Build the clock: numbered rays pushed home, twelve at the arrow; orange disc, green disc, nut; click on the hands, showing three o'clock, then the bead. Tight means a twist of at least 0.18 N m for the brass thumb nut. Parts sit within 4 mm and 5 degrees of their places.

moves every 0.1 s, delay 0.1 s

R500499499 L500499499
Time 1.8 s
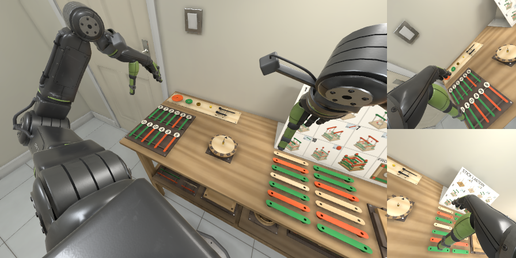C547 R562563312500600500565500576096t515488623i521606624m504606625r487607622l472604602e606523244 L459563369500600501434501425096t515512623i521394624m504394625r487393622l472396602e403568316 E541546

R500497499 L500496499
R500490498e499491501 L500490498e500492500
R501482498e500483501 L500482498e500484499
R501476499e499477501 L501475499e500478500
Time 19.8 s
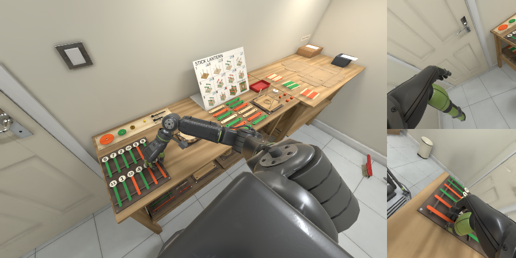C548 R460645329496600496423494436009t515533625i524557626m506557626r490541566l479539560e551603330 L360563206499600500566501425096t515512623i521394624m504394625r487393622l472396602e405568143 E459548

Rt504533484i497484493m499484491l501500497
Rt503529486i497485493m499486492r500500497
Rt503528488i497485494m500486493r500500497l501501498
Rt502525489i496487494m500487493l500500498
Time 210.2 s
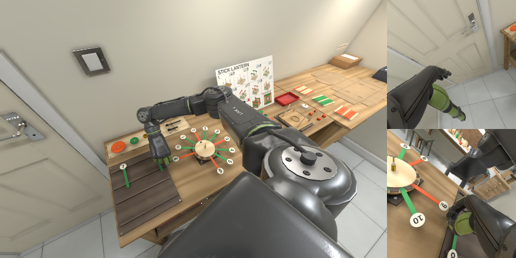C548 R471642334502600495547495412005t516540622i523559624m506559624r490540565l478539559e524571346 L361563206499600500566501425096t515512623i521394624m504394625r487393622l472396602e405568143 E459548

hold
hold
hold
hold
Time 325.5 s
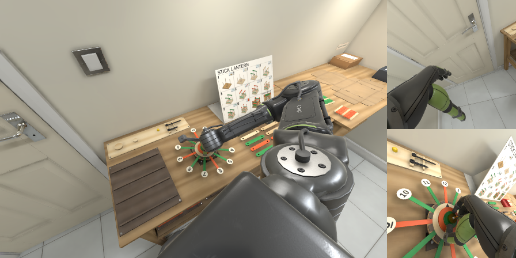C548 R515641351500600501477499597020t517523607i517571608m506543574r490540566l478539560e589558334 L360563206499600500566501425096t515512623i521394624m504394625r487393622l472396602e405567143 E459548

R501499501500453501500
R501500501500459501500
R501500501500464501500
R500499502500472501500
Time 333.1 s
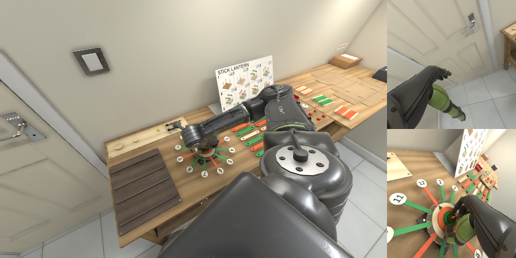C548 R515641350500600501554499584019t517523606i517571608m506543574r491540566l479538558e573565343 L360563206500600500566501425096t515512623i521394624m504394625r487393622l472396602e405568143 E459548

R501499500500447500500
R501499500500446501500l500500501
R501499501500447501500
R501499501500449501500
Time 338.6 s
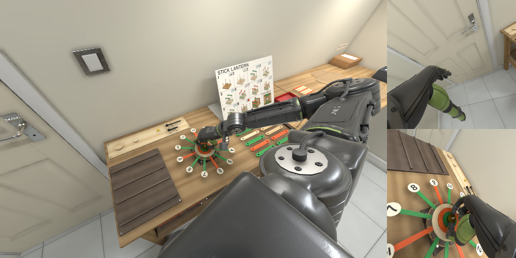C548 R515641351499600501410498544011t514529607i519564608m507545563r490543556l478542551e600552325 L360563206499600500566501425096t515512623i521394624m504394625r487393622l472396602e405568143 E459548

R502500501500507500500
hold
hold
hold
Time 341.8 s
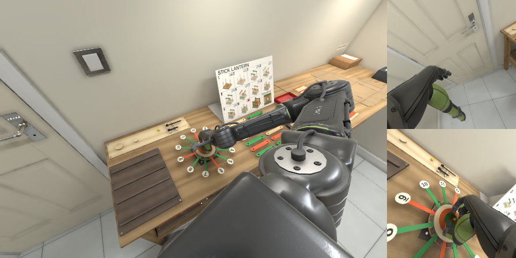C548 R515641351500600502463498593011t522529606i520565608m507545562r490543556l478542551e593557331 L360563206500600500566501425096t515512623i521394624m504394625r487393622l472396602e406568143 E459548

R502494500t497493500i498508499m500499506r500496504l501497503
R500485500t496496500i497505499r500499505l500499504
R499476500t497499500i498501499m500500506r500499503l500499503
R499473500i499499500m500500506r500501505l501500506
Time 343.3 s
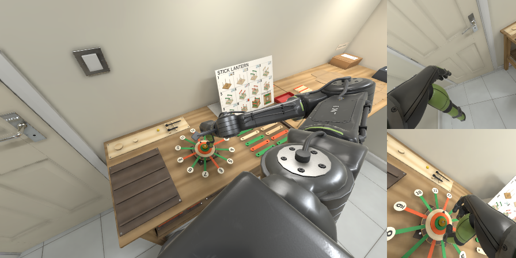C548 R515627351500600502462498593026t517519611i516577615m507544574r490540566l479540559e598553327 L360563206499600500566501425096t515512623i521394624m504394625r487393622l472396602e405568143 E459548

Rt500470512i499528509
Rt500476504i501518502
Rt497487500i501507499
hold
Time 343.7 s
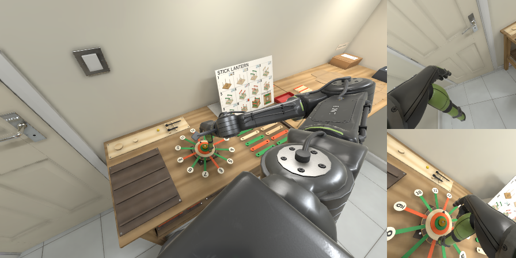C548 R515627351500600502462498593069t518490624i515605624m507544574r490540566l479540559e598553327 L360563206499600500566501425096t515512623i521394624m504394625r487393622l472396602e405568143 E459548

hold
Rt499499500
Rt500512501i500494501
Rt500517501i500488501
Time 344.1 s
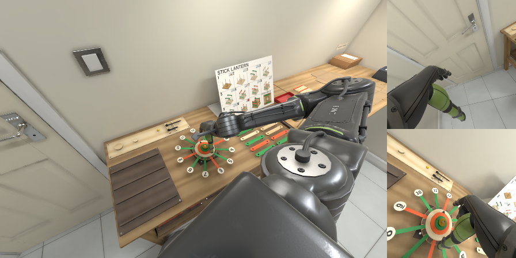C548 R515627351500600502462498593069t515490623i515603625m507544574r490540566l479540559e598553327 L360563206499600500566501425096t515512623i521394624m504394625r487393622l472396602e405568143 E459548

Rt500515501i500488501
Rt500512500i500492499
Rt500513500i500491499
Rt500513500i500489500
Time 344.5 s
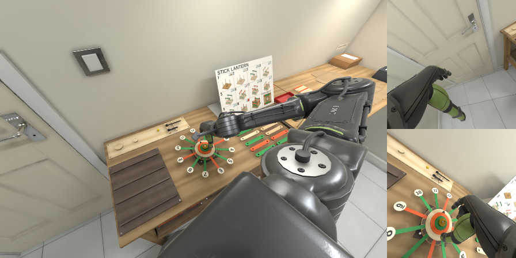C548 R515627351500600502462498593042t515509624i515589625m507544574r490540566l479540559e598553327 L360563206499600500566501425096t515512623i521394624m504394625r487393622l472396602e405568143 E459548

Rt500511500i500488500
Rt500509500i500488500
Rt500508500i500488500
Rt500508500i500488500
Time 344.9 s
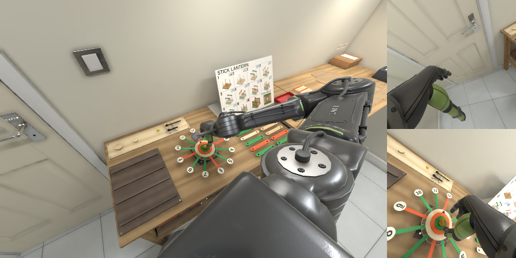C548 R515627351500600502462498593020t515523624i515572625m507544574r490540566l479540559e598553327 L360563206499600500566501425096t515512623i521394624m504394625r487393622l472396602e405568143 E459548

Rt500499500i500497500
Rt501504499i501495499m500500499r500500499l500500499
Rt500504500i500496500m500500501r499500500l500499500
Rt500504500r499500500
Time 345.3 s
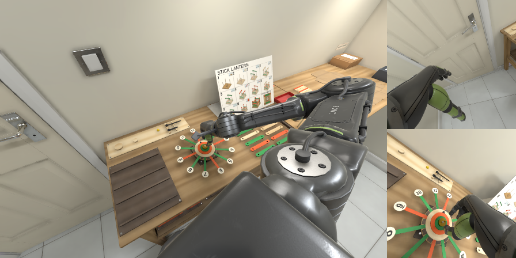C548 R515627351500600502462498593014t515527624i516566625m507544573r490540566l479539559e598553327 L360563206499600500566501425096t515512623i521394624m504394625r487393622l472396602e405568143 E459548

Rt500503500r500500501
Rt500503499i500496499m500500499r501500500
R500499501t501507498i501493498m500500497r500500497l500501498
R498499503t500501500i500497500m500500499r500500499l500501500
R493500506t500504499i500496499m500500498r500501498l500501498
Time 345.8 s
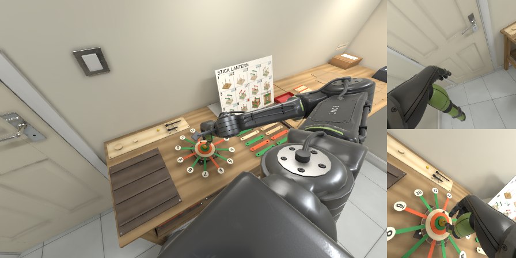C548 R515627351500600502462498593005t516532623i516560624m507544573r490540565l479539558e597553327 L360563206499600500566501425096t515512623i521394624m504394625r487393622l472396602e405568143 E459548

R483500514501499500500m500500497r500500497l501500498
R473500523501497500500t499498501i499504501m500500502r500500502l500500501
R461500532501496501500m499500502r500500502
R452500538501496501500r500500502l500500502
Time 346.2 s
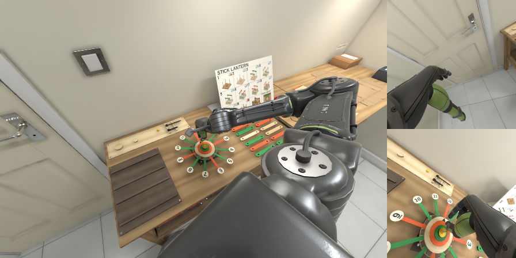C548 R506627359500600502460498592005t515532623i516560625m507544572r490540564l479539558e588557335 L360563206499600500566501425096t515512623i521394624m504394625r487393622l472396602e405568143 E459548

R447499542502496501500i500502500m500500501r500500501e453508529
R448500542502496501500t500499500e451507525
R452504540502496501500e455509519
R460511533502497501500e458510514
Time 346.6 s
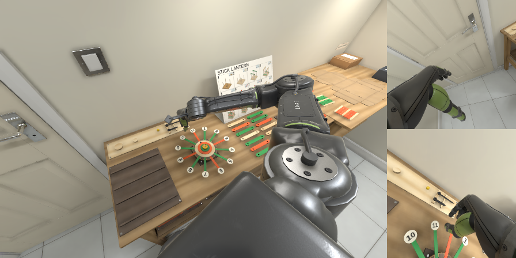C548 R483627376498600504454496589009t515530624i515563625m506544574r490540566l478540559e568561345 L360563206499600500566501425096t515512623i521394624m504394625r487393622l472396602e405568142 E459548

R472518524502498501500
R484522514
R494517506
R499509502
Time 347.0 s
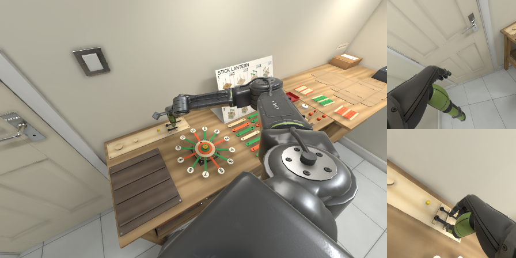C548 R471635385497600505452495588009t515530624i515563625m507544574r490540566l478540559e557565347 L360563206500600500566500425096t515512623i521394624m504394625r487393622l472396602e406568142 E459548

R501503500
R501501499
hold
hold
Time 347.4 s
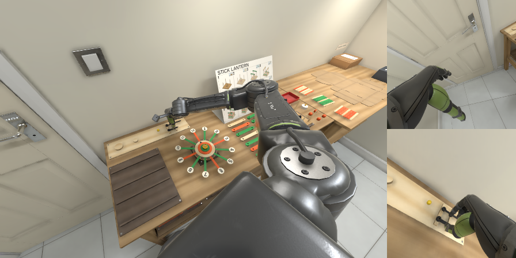C548 R471637385497600505452494588009t515530624i515563625m507544574r490540566l478540559e557566348 L360563206499600500566501425096t515512623i521394624m504394625r487393622l472396602e405568142 E459548

hold
R502501500500499500500
R502503499
R502507499500499501500
R501512500
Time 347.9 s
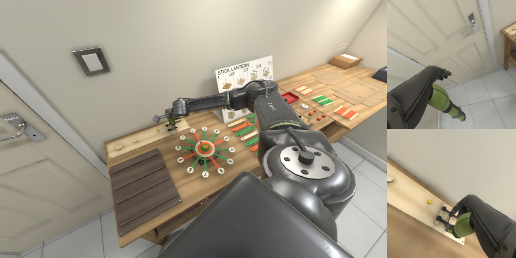C548 R471638385497600505451494587009t515530624i515563625m507544574r490540566l478540559e557567347 L360563206499600500566501425096t515512623i521394624m504394625r487393622l472396602e405568142 E459548

R501514500
R501514500
R501509500
R501504499
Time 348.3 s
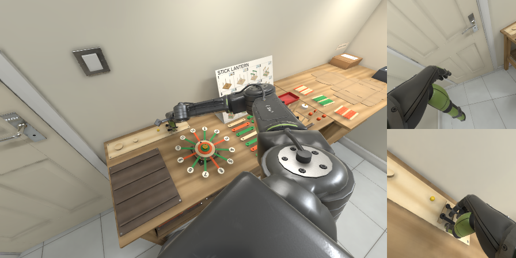C548 R471645385496600505451494587009t515530624i515563625m507544574r490540566l478540559e556570347 L360563206500600500566500425096t515512623i521394624m504394625r487393622l472396602e405568142 E459548

hold
hold
Rt500504500i500496500
hold
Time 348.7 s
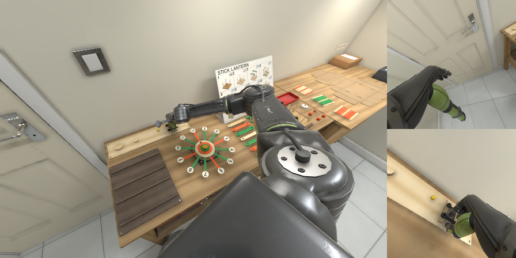C548 R471645385496600505451494587008t514530624i515563625m507544574r490540566l478540559e556570347 L360563206499600500566501425096t515512623i521394624m504394625r487393622l472396602e405568143 E459548

Rt501504500i501495500
Rt501504500i501495500
Rt501504500i501495500
Rt500504500i500495500
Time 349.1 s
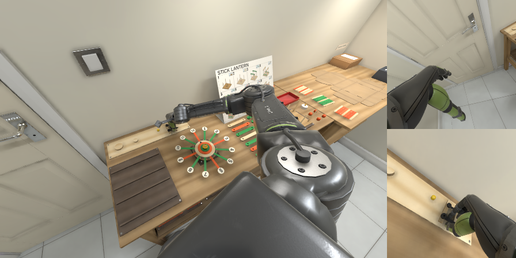C548 R471645385496600505451494587002t514534624i516557626m507544574r490540566l478540559e556570347 L360563206499600500566501425096t515512623i521394624m504394625r487393622l472396602e405568143 E459548

Rt501501500i500499500
Rt501506498i501495498m500500499r500500499l500500499
Rt501508497i501493497m500500497r500500497l500500497
Rt501509497i501492497l501500497
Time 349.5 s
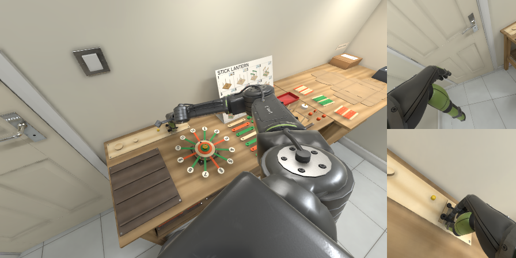C548 R471645385496600505451494587000t515534624i516556625m507544573r490540565l478540558e556570347 L360563206499600500566501425096t515512623i521394624m504394625r487393622l472396602e405568143 E459548

Rt501508498m500500497r500500497
Rm500500497r500500497l501501498
Rm500500497l500500498
Rm500500497r500500497l500500498
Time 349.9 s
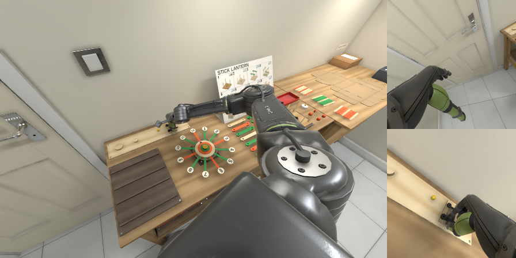C548 R471645385496600505451494587000t515535624i516555625m507544569r490540561l479540555e556570347 L360563206499600500566501425096t515512623i521394624m504394625r487393622l472396602e405568143 E459548

R501498500m500500497l500500498
R501495500
R501486500m500500497r500501498l500501498
R502477499
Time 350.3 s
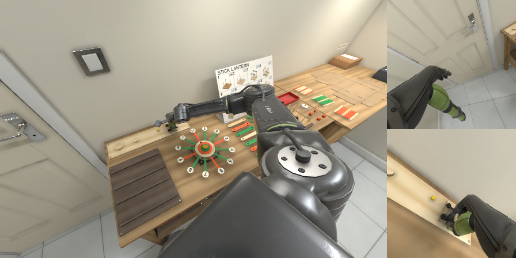C548 R471643385496600505451494587000t515535624i516555625m507544566r490540559l479540553e557569347 L360563206500600500566500425096t515512623i521394624m504394625r487393622l472396602e405568142 E459548

R507470496
R513467492r499502499
R523471485e527483495
R534478478e537483490
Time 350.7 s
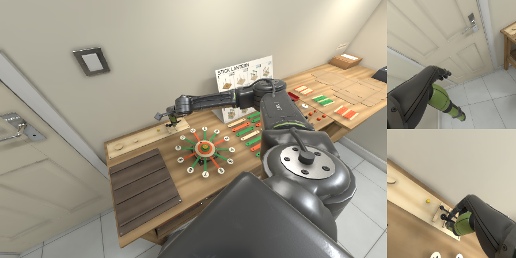C548 R477630382496600506451493587000t515535624i516555625m507544565r490542557l478541552e565563346 L360563206500600500566501425096t515512623i521394624m504394625r487393622l472396602e406568142 E459548

R544487471
R551494466
R553498464500500500500
R554499463
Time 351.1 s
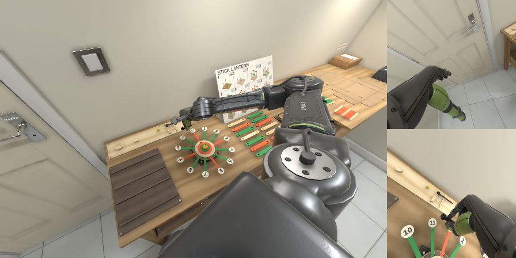C548 R497626368496600506451493587000t515535624i516555625m507544565r490542557l478541552e585557337 L360563206499600500566501425096t515512623i521394624m504394625r487393622l472396602e405568143 E459548

R549499466
R542500471
R532502478
R521503486
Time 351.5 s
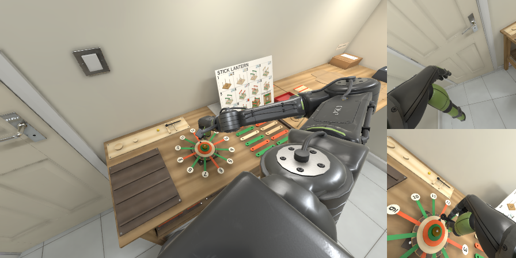C548 R516627356496600506451493587000t515535624i516555625m507544565r490542557l478541552e601551323 L360563206499600500566501425096t515512623i521394624m504394625r487393622l472396602e405568143 E459548

R511506493
R504508498
R501506500
R500503501
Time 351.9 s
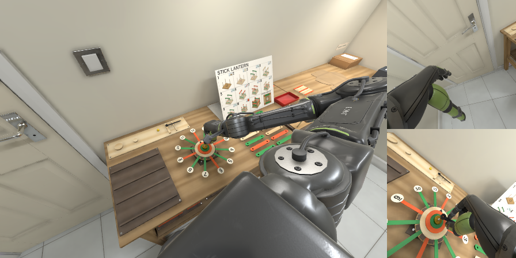C548 R519629354496600506451493587000t515535624i516555625m507544565r490542557l478541552e602550321 L360563206499600500566501425096t515512623i521394624m504394625r487393622l472396602e405568143 E459548

hold
hold
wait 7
R500500500500502500500
R500500500500504500500
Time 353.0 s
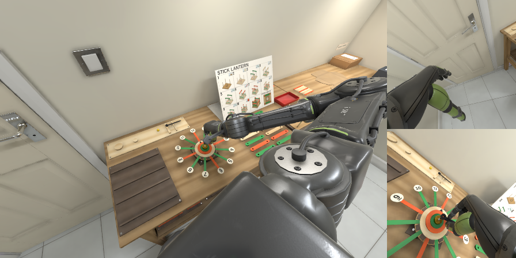C548 R519630354496600506451493587000t515535624i516555625m507544565r490542557l478541552e602550322 L360563206499600500566501425096t515512623i521394624m504394625r487393622l472396602e405568143 E459548

R500500500500504500500
R501500500500503500500
R501501500
R500503500
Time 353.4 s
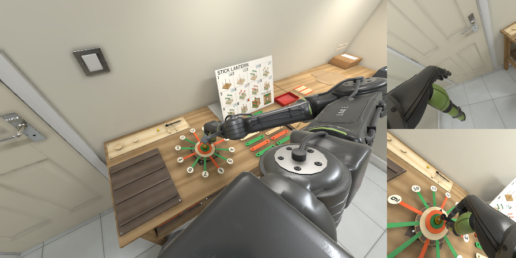C548 R519630354497600506456493589000t515535624i516555625m507544565r490542557l478541552e601550323 L360563206499600500566501425096t515512623i521394624m504394625r487393622l472396602e405568143 E459548

R500505500
R501507500
R501506500
R500505500
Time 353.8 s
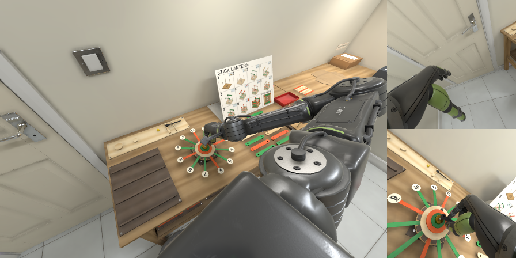C548 R519633354497600506456493589000t515535624i516555625m507544565r490542557l478541552e601551324 L360563206499600500566501425096t515512623i521394624m504394625r487393622l472396602e405568143 E459548

R500503500
R500501501
R500500501
hold
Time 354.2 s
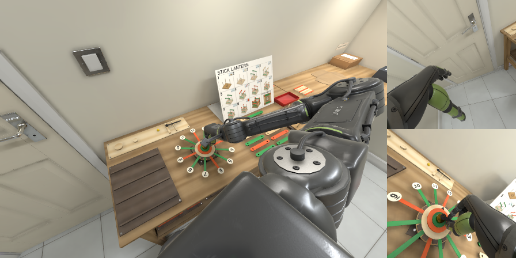C548 R519634354497600506456493589000t515535624i516555625m507544565r490542557l478541552e600552324 L360563206499600500566501425096t515512623i521394624m504394625r487393622l472396602e405568143 E459548

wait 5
R501500499
R501501499
R500503500
R500504500
R500503500
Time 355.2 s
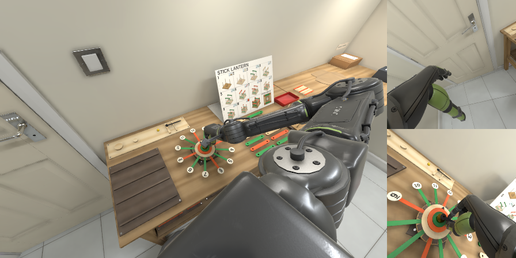C548 R519635354497600506456493589000t515535624i516555625m507544565r490542557l478541552e600552325 L360563206499600500566501425096t515512623i521394624m504394625r487393622l472396602e405568143 E459548

R500502500
hold
hold
hold
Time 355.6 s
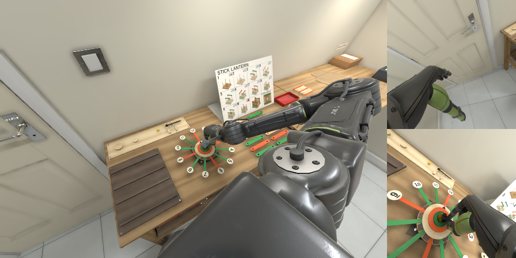C548 R519636354497600506456493589000t515535624i516555625m507544565r490542557l478541552e599552325 L360563206499600500566501425096t515512623i521394624m504394625r487393622l472396602e405568143 E459548

hold
Rt500508498i501493498
hold
hold
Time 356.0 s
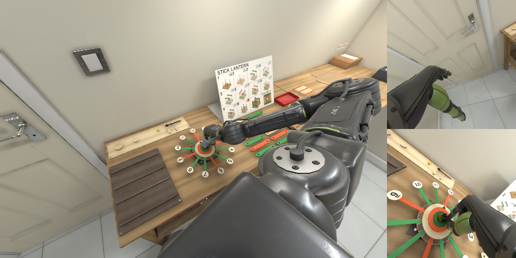C548 R519636354497600506456493589000t514535624i516556626m507544565r490542557l478541552e599552325 L360563206499600500566501425096t515512623i521394624m504394625r487393622l472396602e405568143 E459548

hold
Rt501506498i501494498
Rt500502499i500498499
Rt500499500i500501500
Rt500497500i500503500
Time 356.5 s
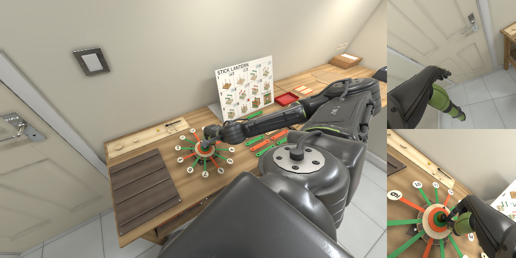C548 R519636354497600506456493589001t514535624i516556626m507544565r490542557l478541552e599552325 L360563206499600500566501425096t515512623i521394624m504394625r487393622l472396602e405568143 E459548

Rt500495500i499505500
Rt501494500i499507500m500499503r500499504l500499503
Rt501498500i499505500m500497504
Rm500500507
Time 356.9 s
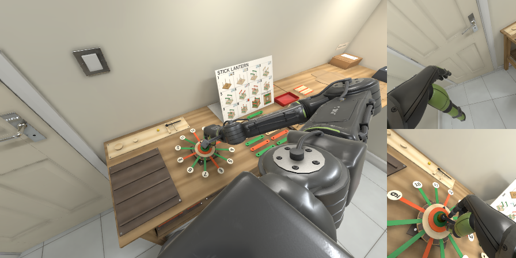C548 R519636354497600506456493589009t514529624i515562626m507543566r490542559l478540553e599552325 L360563206499600500566501425096t515512623i521394624m504394625r487393622l472396602e405568143 E459548

Rt501501500m500500505r500500502l501498503
Rr500500502l501498503
R501499500m499500502r500500502l501499503
R501497500m499500502r500500502
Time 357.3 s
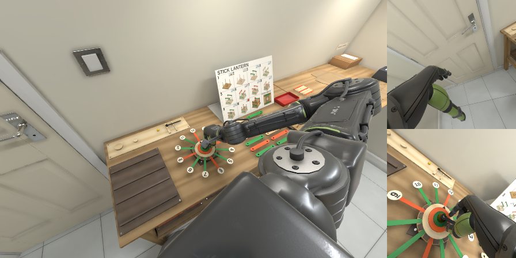C548 R519636354497600506456493589009t515530624i515564626m507543572r490541562l479538557e600552325 L360563206499600500566501425096t515512623i521394624m504394625r487393622l472396602e405568143 E459548

R500494500r500500502
R500488500m500501502r500500502l500500501
R500484500500502500500m500501501
R499486500500506500500r500499501l500501501
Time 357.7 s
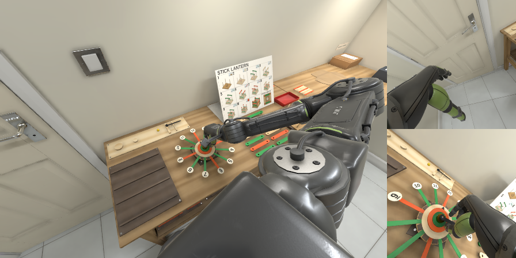C548 R519632354497600506456493590009t515530624i515564626m506543574r490541565l479538559e601551323 L360563206499600500566501425096t515512623i521394624m504394625r487393622l472396602e405568143 E459548

R499491500499512500500r500499501
R497496499499523500500
R495499498499533500500t500505500i501494500
R494500498498541500500e459519535
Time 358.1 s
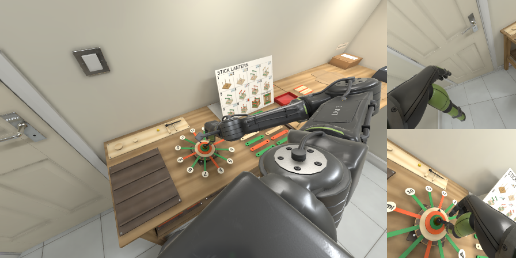C548 R518629353498600506481494598009t515530624i515564626m506544574r490540566l478539559e594555330 L360563206499600500566501425096t515512623i521394624m504394625r487393622l472396602e405568143 E459548

R494500498498547500500i501494500e450520536
R494499498500550499500t500504500i500496500e446520533
R494500497500550498500t500501500i500497499
R494500497500545498500t501505499i501493498m500500498r500500499l501500499
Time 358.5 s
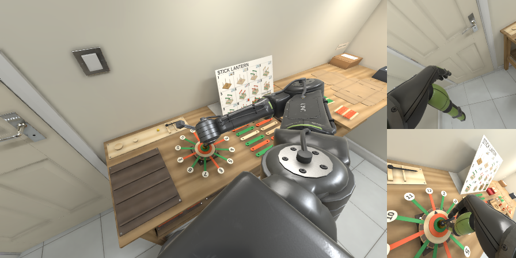C548 R516629352500600504549496587000t515536624i516557626m506544574r490540566l478539559e573563343 L360563206499600500566501425096t515512623i521394624m504394625r487393622l472396602e405568143 E459548

R496500497500538499500t500501499i500497499m500500499r501500500l501500500e466507512
R498500498500528500500t500505499i501495499m500500498r500500498l500500499e476496509
R499501499500518500500t500504499i501496499m500500497r500500497l500500497
R500505499500508500500
